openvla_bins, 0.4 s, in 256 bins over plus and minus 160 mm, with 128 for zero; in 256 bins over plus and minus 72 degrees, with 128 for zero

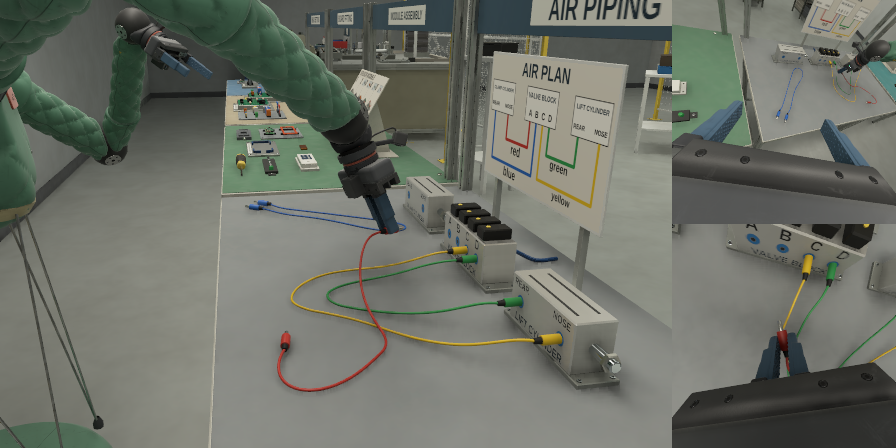R 93 4 1054, 39 88 25, 52 1 -86, 12. L -352 -381 1475, 80 60 -11, -26 18 -95, 110. Camera 434, 0 -95 -32

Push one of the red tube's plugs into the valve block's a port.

166 132 179 149 156 140 0 129 128 128 128 128 128 255
